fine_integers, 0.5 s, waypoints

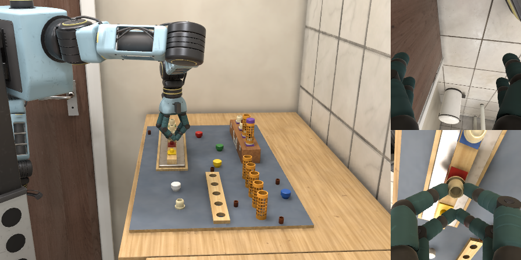R 379 -253 983, 0 0 -100, 91 -41 1, 13, tips 19 -15 129, 19 15 130, -19 5 127, -19 -5 127. L 73 338 585, -11 29 -95, -68 -72 -14, 112, tips 19 66 131, 19 -66 131, -19 -66 131, -19 66 131. Base. Camera -516 -1171 1463, 69 64 -34, 68 -74 0
37945,-25305,98327,26381,16985,51,1323,1857,-1462,12929,1857,1482,13006,-1857,466,12692,-1857,-527,12683,7261,33758,58526,-26972,10373,3124,11170,1859,6610,13104,1857,-6610,13103,-1857,-6609,13103,-1857,6612,13102,0,0,0

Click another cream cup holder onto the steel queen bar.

37913,-25267,95449,26387,17009,-46,56,1857,705,11802,1857,-1919,10906,-1857,-1902,11019,-1857,1813,11137,7300,33821,58463,-27032,10287,3051,11170,1859,6611,13104,1857,-6610,13103,-1857,-6609,13103,-1857,6614,13101,-2,1,-1
